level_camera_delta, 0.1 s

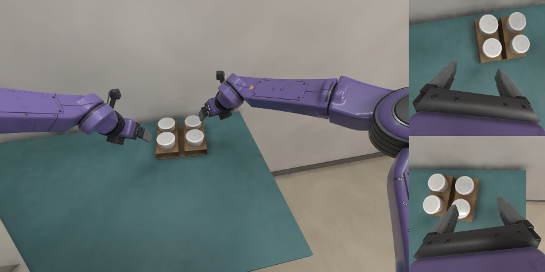R 34 452 535, -24 82 52, 91 0 41, 88. L -232 449 417, 10 87 49, 98 0 -19, 88. Base. Camera 639, 0 73 68, 100 0 0

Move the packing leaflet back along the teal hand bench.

R500499498500500500500 L500499498500500500500 B500500500
